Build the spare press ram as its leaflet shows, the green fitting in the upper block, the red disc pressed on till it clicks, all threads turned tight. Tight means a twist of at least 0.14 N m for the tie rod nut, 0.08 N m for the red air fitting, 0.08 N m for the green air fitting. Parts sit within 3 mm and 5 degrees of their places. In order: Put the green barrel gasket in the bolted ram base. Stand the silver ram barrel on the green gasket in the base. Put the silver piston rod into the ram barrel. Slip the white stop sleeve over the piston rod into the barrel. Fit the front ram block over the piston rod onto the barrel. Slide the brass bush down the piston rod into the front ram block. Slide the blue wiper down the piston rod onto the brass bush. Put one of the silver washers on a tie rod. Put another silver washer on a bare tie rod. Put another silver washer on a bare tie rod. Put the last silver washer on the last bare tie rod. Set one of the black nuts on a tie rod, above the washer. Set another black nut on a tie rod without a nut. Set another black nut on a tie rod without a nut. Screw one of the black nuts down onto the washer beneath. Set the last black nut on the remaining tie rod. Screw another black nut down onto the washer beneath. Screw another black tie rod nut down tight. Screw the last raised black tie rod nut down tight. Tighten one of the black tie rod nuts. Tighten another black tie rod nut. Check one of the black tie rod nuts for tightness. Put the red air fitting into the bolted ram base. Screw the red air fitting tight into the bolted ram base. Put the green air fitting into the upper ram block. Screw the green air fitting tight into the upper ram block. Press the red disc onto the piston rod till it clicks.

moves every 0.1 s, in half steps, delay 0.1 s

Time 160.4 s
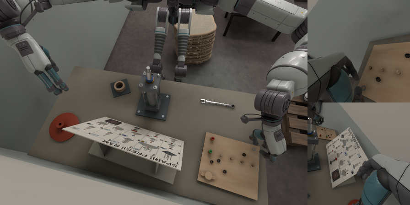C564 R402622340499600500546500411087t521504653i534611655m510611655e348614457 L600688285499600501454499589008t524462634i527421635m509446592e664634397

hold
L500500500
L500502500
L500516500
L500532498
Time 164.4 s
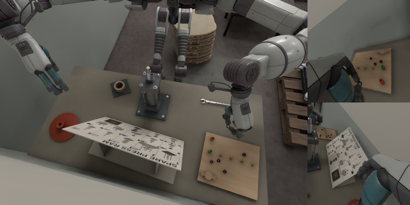C564 R402622340499600500546500411087t521504653i534611655m510611655e348614457 L567670306499600500467500595000t524456634i527428636m509446586e658631391

L416450550502510500500e466484461
L415452552502512498500e457482456
L418450550502512500500e457480458
L418452550502510500500i501503498m500500499e451480455
L418450550502510500500e447476454
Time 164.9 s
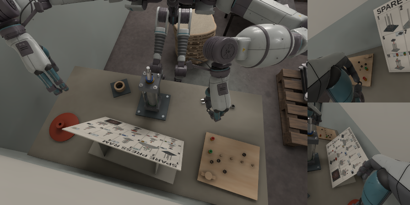C564 R402622340499600500546500411087t521504653i534611655m510611655e348614457 L545658320499600500477500597000t524456634i527428636m509446586e649627381

L415450552502510500500e440478450
L415450552502510500500e439458454
L416452550502510500500e447418466
L418448550500512500500e448400474
Re502500500 L417448552500512500500e443402477
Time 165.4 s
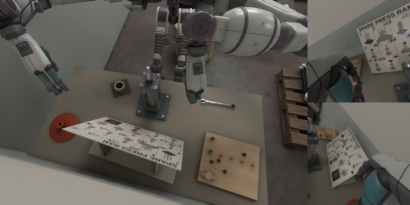C564 R402622340499600500546500411087t521504653i534611655m510611655e348613457 L524645333499600501486499599000t524457634i527428635m509446585e635616370

L417452552502510500500e438402483
L418452548502510500500e437406487
L422460547502510500500e434434484
L429468544502510500500
L449494533
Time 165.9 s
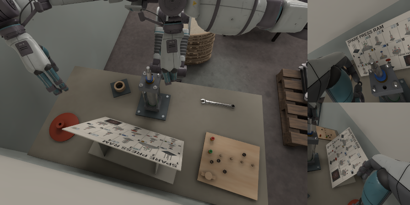C564 R402622340500600500546500411087t521504653i534611655m510611655e348614457 L503633346500600501495499600000t524457634i527428635m509446585e618592365

L470512519500504502500
L487516506
hold
hold
hold
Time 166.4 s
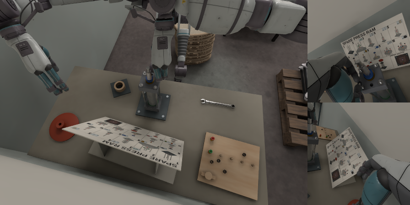C564 R402622340499600500546500411087t521504653i534611655m510611655e348614457 L497634350499600501498499600000t524457634i527428635m509446585e611591362

hold
L500506500
L502510502
L502512502
L500510500
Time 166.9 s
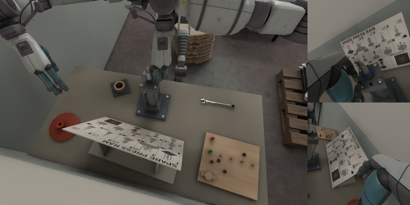C564 R402622340499600500546500411087t521504653i534611655m510611655e348614457 L497635350499600501498499600000t524457634i527428635m509446585e611592362

L500510500
L500510500
L500510500
L500510500
L500506500
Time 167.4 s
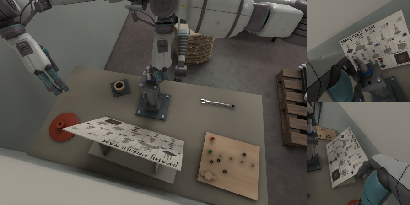C564 R402622340499600500546500411087t521504653i534611655m510611655e348614457 L497638350499600501498499600000t524457634i527428635m509446585e611593361

hold
hold
Lt500499499i500501499
Lt500499500i500501500
Lt500501500i500499500
hold
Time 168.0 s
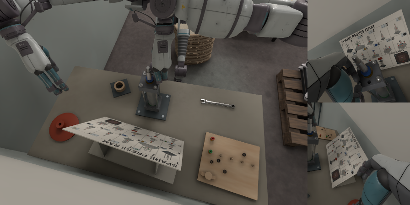C564 R402622340499600500546500411087t521504653i534611655m510611655e348614457 L497639350499600501498499600000t524457634i527428635m509446585e611594361

Lt500502500i500498500
Lt500504500i499496500m500500503
Lt500504500i499495500m500500505
Li499496500m500500506
hold
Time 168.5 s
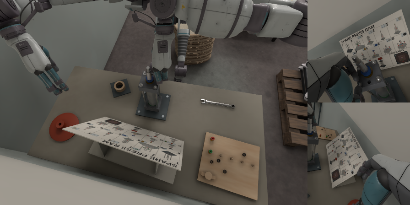C564 R402622340499600500546500411087t521504653i534611655m510611655e348614457 L497639350499600501498499600006t524461634i526423635m509446589e611594361

hold
Lm500500501
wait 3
L500484500
L500470498i500499500
L506460491500502500500
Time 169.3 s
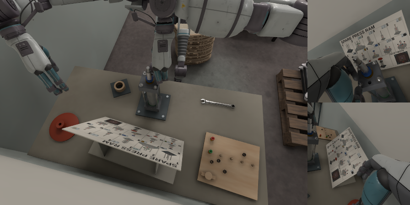C564 R402622340499600500546500411087t521504653i534611655m510611655e348614457 L497637350499600501498499600008t524462634i526422635m509446592e611594361

L513464482500506498500
L528476460500510500500
L541494440500516500500e559516523
L552524428500518500500
L554544424500520500500
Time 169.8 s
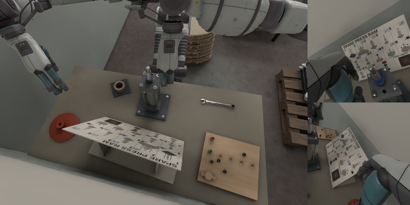C564 R402622340500600500546500411087t521504653i534611655m510611655e348614457 L503631341500600501507499600008t524462634i526421635m509446592e618593365

L552558426500520502500
L550560426498520502500
L552560426498518502500
L552560426500518500500e552542528
L552560424500520502500
